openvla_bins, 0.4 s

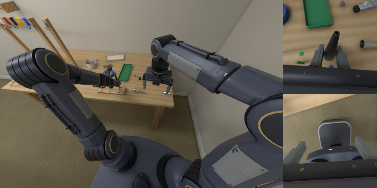R 76 -25 501, 0 61 79, 96 23 -18, 110. L -195 -95 786, 26 -4 97, 92 31 -23, 26. Camera 674, 0 -61 -80

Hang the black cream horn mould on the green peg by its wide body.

128 128 128 128 128 128 255 83 124 132 128 128 128 0
